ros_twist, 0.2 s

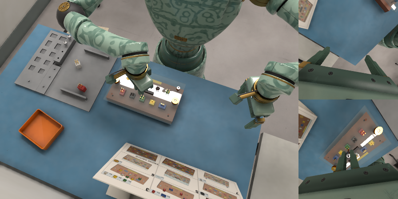R 498 -75 950, 1 1 -100, -59 -81 -2, 12. L 473 286 986, 0 0 -100, -94 -34 0, 110. Base. Camera 811 73 1671, -37 -13 -92, -31 95 -1

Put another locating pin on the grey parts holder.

right_twist: {linear: {x: -0.068, y: -0.235, z: 0.002}, angular: {x: 0.01, y: 0.01, z: -0.08}}
right_gripper: {position: 0.000}
left_twist: {linear: {x: 0.000, y: 0.000, z: 0.000}, angular: {x: 0.00, y: 0.00, z: 0.00}}
left_gripper: {position: 0.110}
cmd_vel: {linear: {x: 0.000, y: 0.000}, angular: {z: 0.00}}
